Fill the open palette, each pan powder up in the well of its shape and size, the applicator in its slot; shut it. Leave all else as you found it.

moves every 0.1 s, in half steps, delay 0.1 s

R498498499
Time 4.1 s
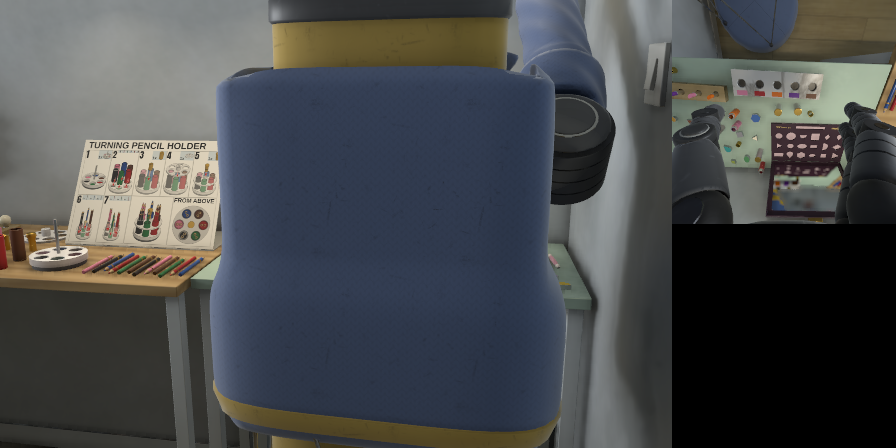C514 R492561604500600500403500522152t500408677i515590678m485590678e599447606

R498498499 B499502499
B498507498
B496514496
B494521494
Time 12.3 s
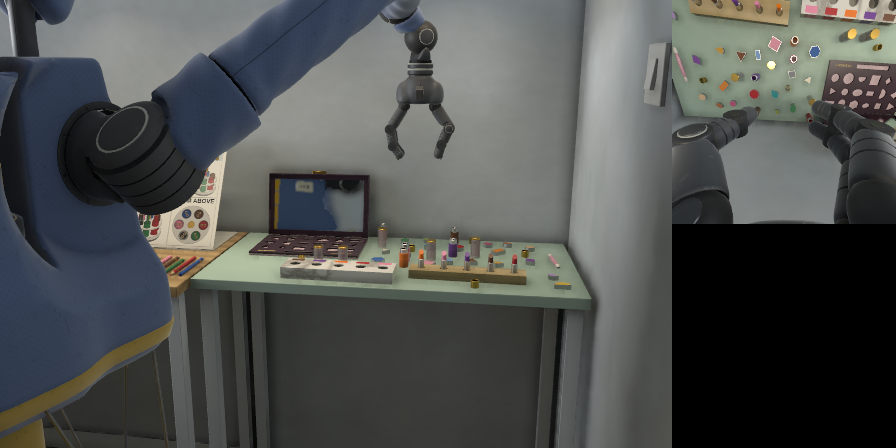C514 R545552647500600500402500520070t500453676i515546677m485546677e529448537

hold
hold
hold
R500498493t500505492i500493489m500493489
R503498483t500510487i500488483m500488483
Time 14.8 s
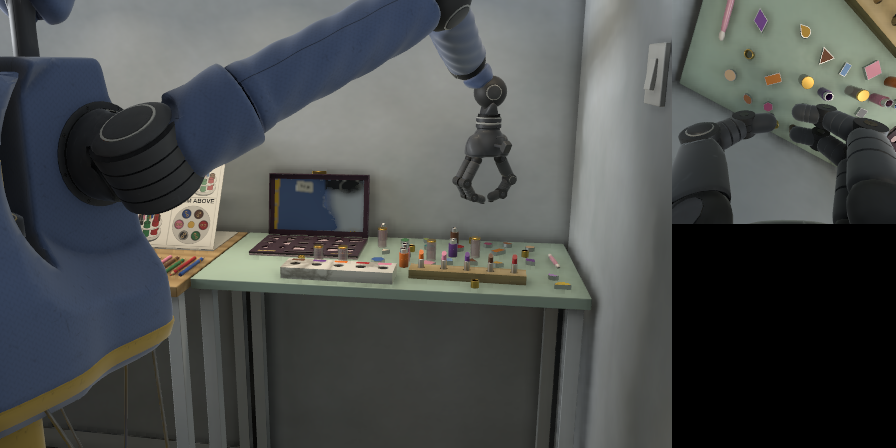C514 R588588651499600499407499463016t500479659i515518660m485518660e538475553

R525566536502486497500e517598545
R510554518e515574525
R501536505503498499500e509544512
R496520502e504526509
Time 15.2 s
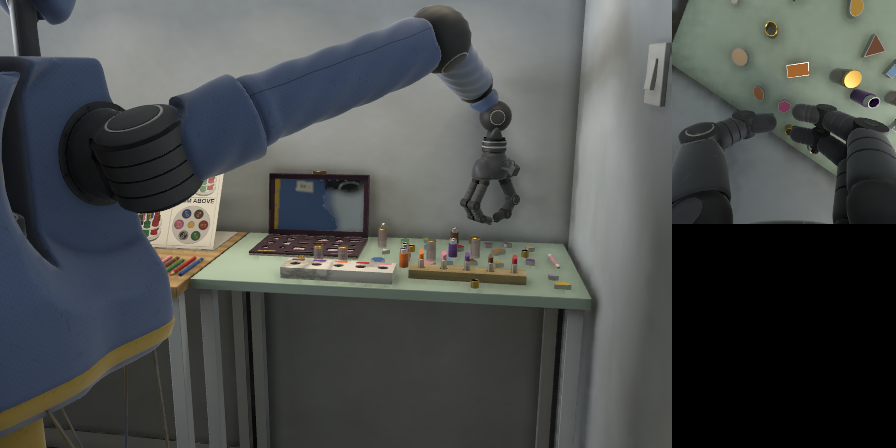C514 R592601656499600500410499457017t500479659i515519660m485519660e541489559

R496506500
hold
hold
hold
hold
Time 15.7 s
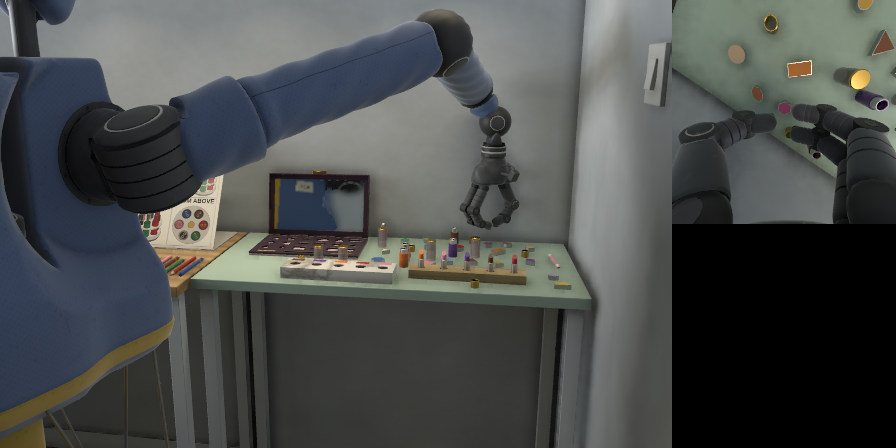C514 R592602656500600500410500457017t500479659i515519660m485519660e542490558

hold
R498496499
hold
R498496499
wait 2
R496514500498508499500
R493532500498514499500
R493540500500510500500e510544506
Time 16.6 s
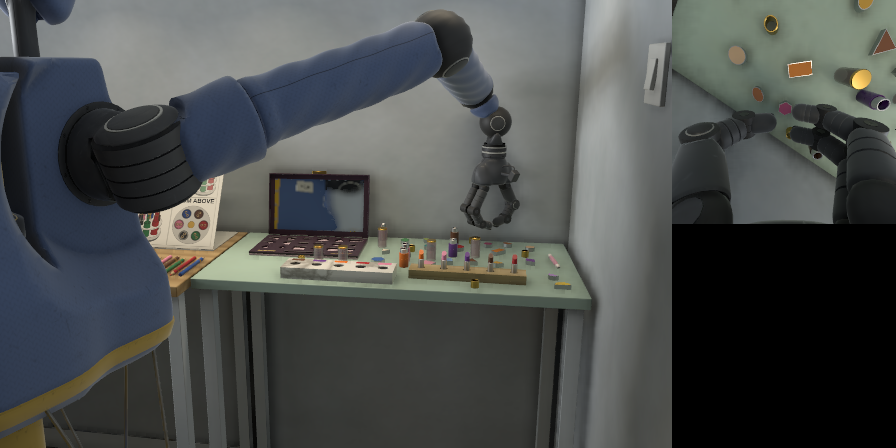C514 R592605656500600500408500461017t500479659i515519660m485519660e542493559

R496534500e513548501
R499522497e509540505
R498512499
hold
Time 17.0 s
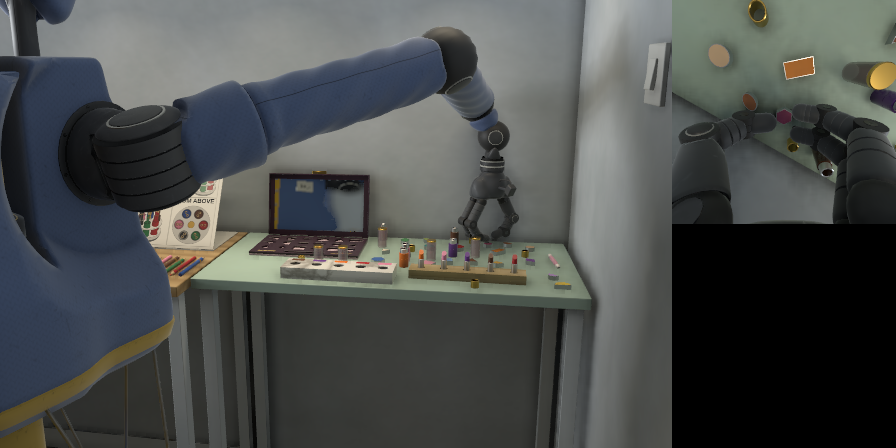C514 R592612656500600500407500463017t500479659i515519660m485519660e544498559

hold
R497496498
hold
hold
R498500499
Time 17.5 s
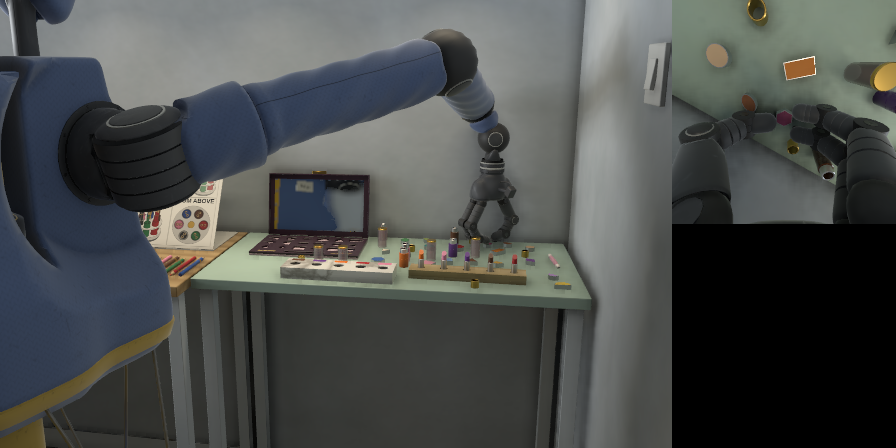C514 R592612656500600500407500463017t500479659i515519660m485519660e544499559

R498502499
R497502498
R496502500
R497502498
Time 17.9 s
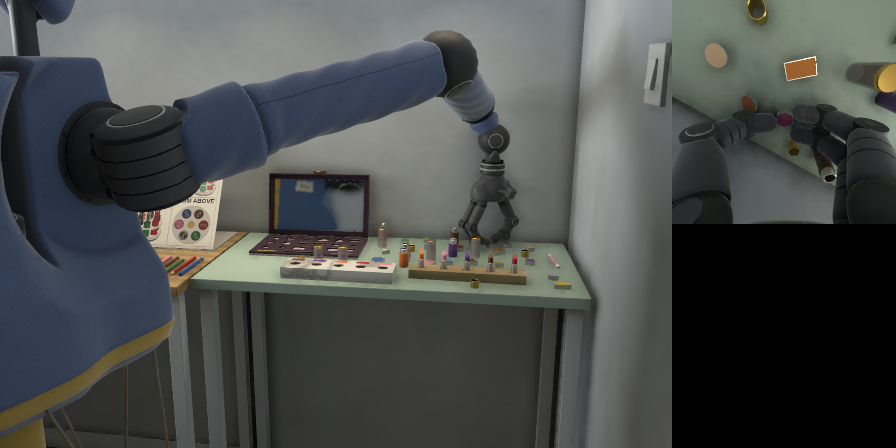C514 R592613656500600500407500463017t500479659i515519660m485519660e545499559

R498502499
R498500499
R497502501
R497502501
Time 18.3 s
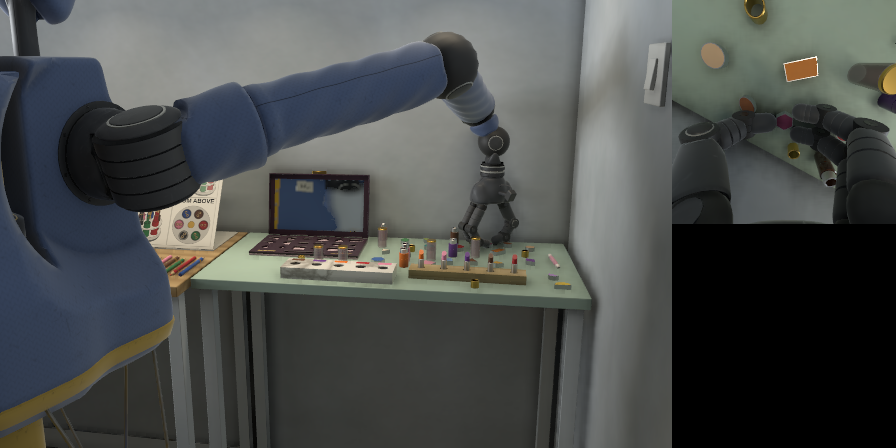C514 R592615656500600500407500463017t500479659i515519660m485519660e545500559

R497502498
R497502498
R498502499
R497502501
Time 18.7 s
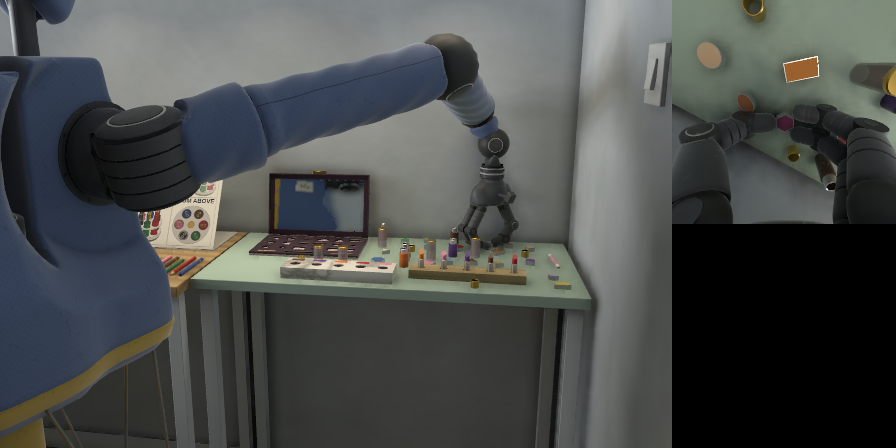C514 R592616656500600500407500463016t500480658i515519660m485519660e545501559

R497496498
hold
hold
R497496501
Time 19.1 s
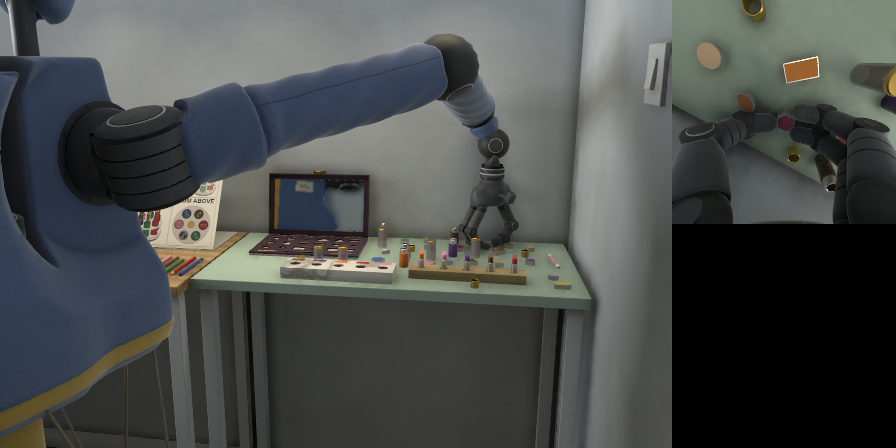C514 R592616656500600500407500463016t500480658i515519660m485519660e545501558

hold
hold
hold
R497490501
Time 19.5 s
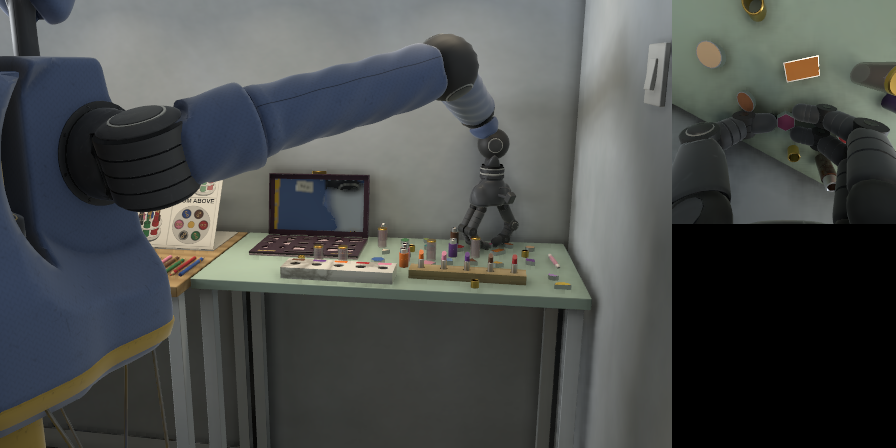C514 R592616656500600500407500463016t500480658i515519660m485519660e545501559

R497484501501500498500
hold
hold
hold
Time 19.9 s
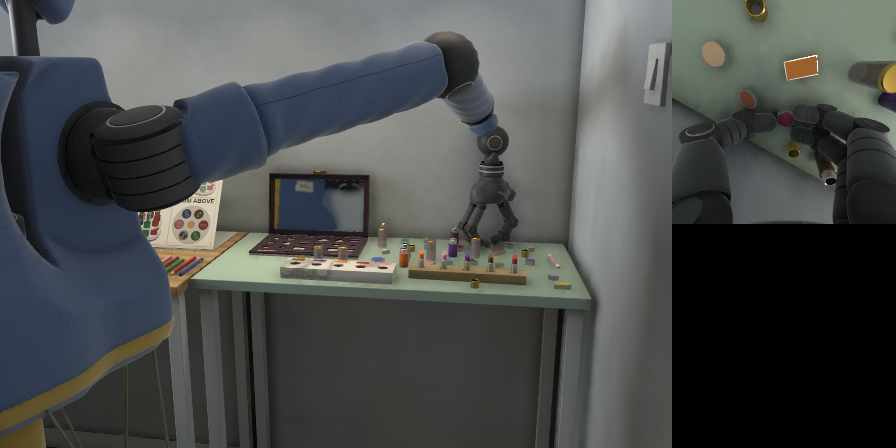C514 R592614657500600500407500463017t500480659i515519660m485519660e545500558

hold
R496496500
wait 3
Rt500505500i500495500m500496500
hold
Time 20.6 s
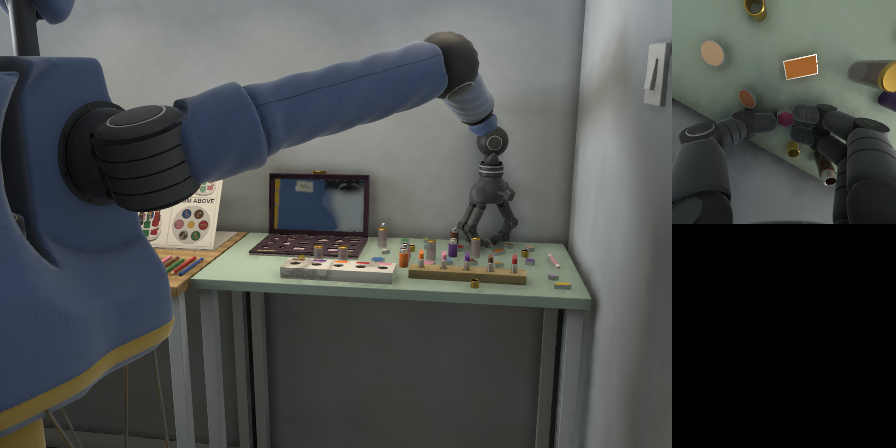C514 R591614657500600500407500463016t500480659i515519660m485519660e545500558

R497496498t500505500m500495500
Rt500504500i500495500m500495500
Rt500499500i500499500m500499500
Rt500501498i500498499m500499499
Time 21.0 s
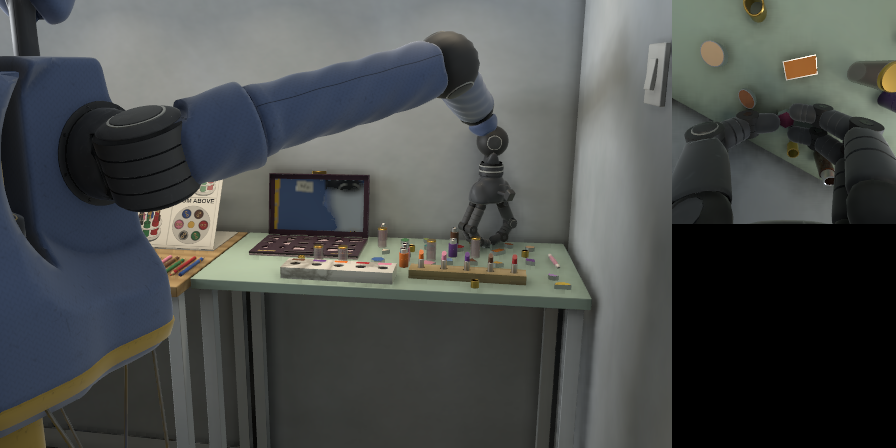C514 R591614657500600500407500463009t500484659i515515661m485515661e545500558

Rt500503497i500497498m500497498
Rt500504497i500497498
Rt500505498i500496498m500496498
hold
hold
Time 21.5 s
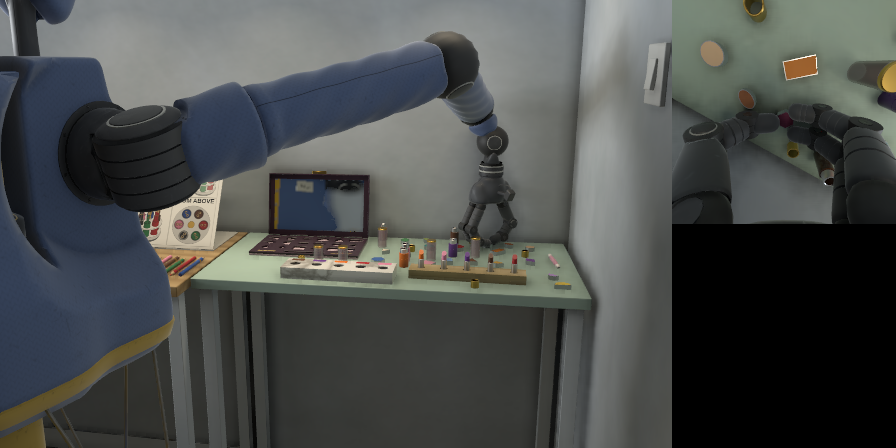C514 R591614657500600500407500463009t500483658i515514660m485515660e545500558

hold
hold
R499498497
hold
hold
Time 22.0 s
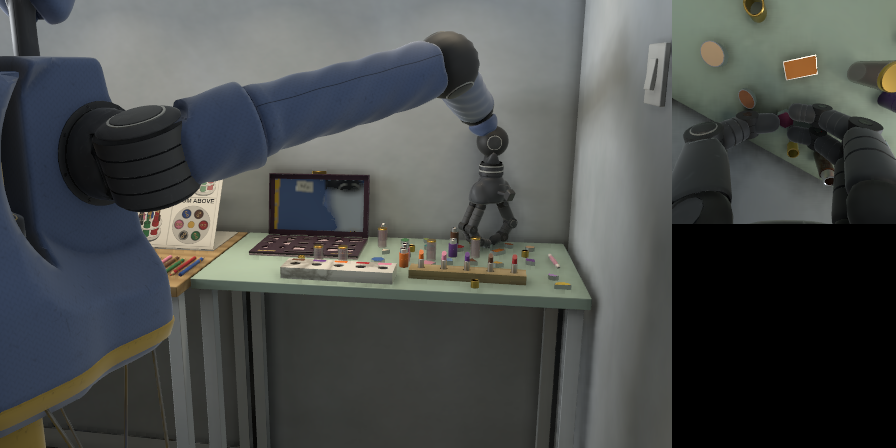C514 R592614656500600500407500463009t500483659i515514660m485515660e545500558

hold
R496484500t500504498
R491468499i500497498
R477444500500502500500m500497498
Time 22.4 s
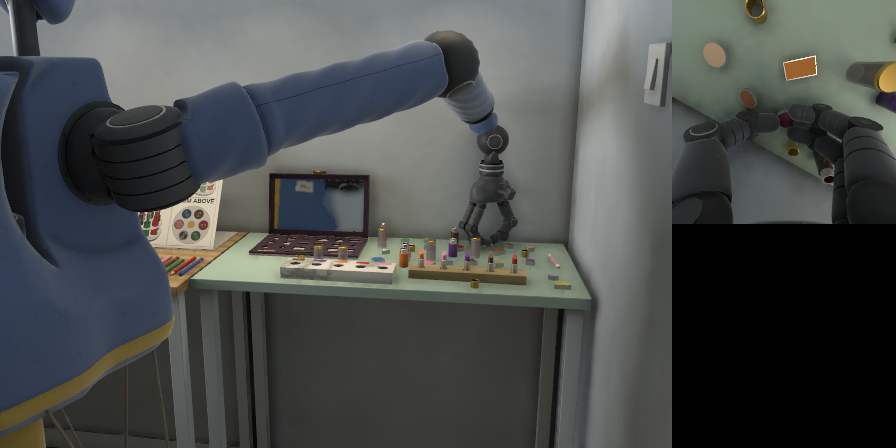C514 R591611657500600500407500463009t500483659i515514660m485515660e545498557

R458430500
R436434501i500497499
R416452500t500503499m500497499
R405474503499502502500e497480493
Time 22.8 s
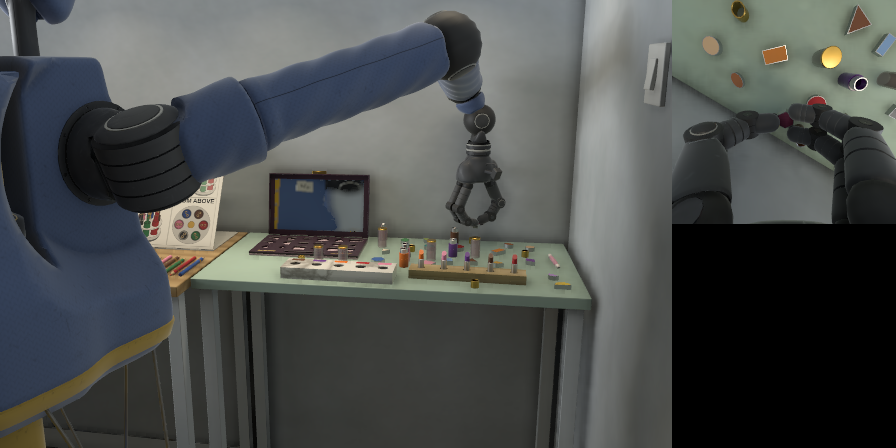C514 R578599657501600501407501464009t500483659i515514660m485515660e545489552

R402492504
R399498505
R399498505499502502500t500503498
R399498505
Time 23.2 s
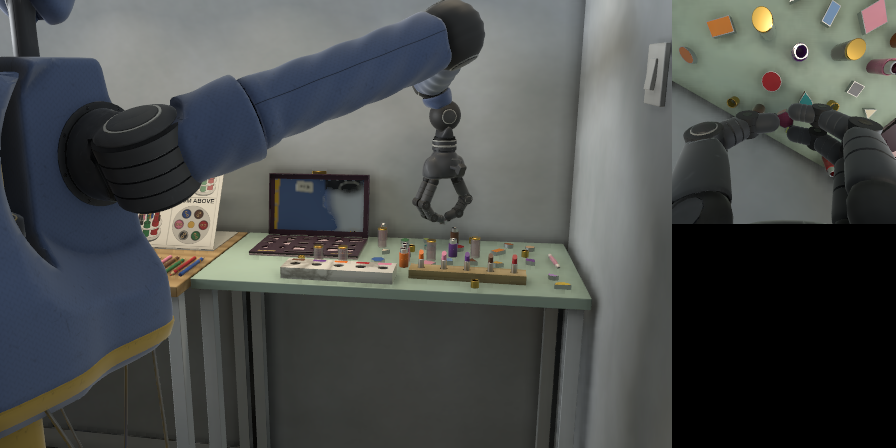C514 R557598658501600500406501466009t500483659i515514660m485515660e545487550

R400498503e493498515
R400498503499502502500e491496515
R399496505e491500518
R399498505e491502518
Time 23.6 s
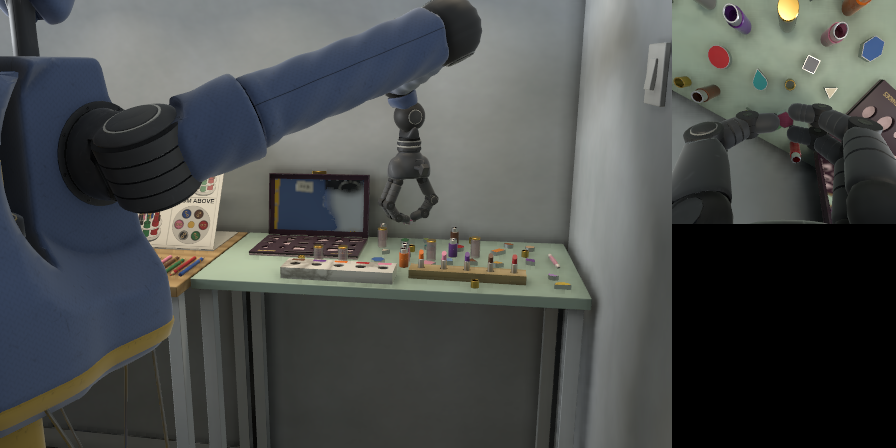C514 R536598658501600500406501467009t500483659i515514660m485515660e544485552

R399498505499500502500e480486525
R402498504499502502500e474474528
R400498503e475482529
R403508502499502502500e483504532
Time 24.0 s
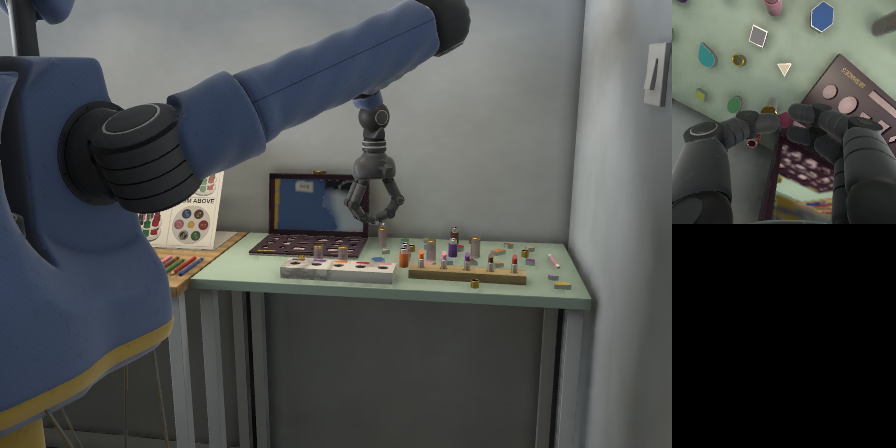C514 R514598659501600500405501467009t500483659i515514660m485515660e539480557

R407522503e487516534
R424536503
R442546503
R467538501
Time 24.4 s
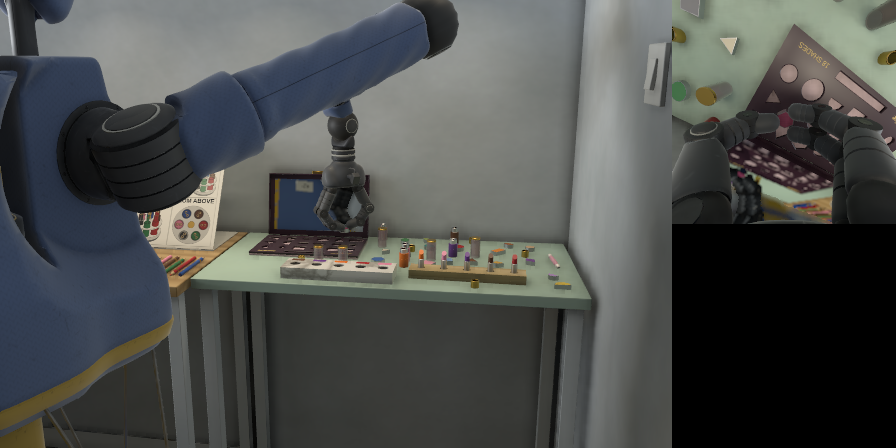C514 R497606660501600499405500468009t500483659i515514660m485515660e536484564

R484524500
R494508499
hold
hold
